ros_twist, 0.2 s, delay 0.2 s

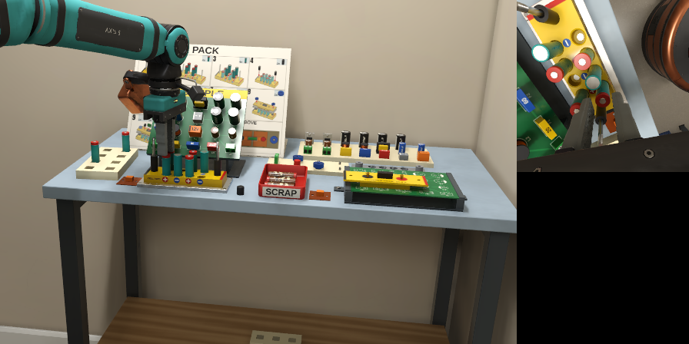R 549 -206 937, 0 0 -100, -98 22 0, 24. Camera -696 -525 1312, 94 9 -32, 10 -99 3

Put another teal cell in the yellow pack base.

twist: {linear: {x: 0.035, y: 0.094, z: 0.011}, angular: {x: 0.26, y: -0.13, z: -0.69}}
gripper: {position: 0.024}
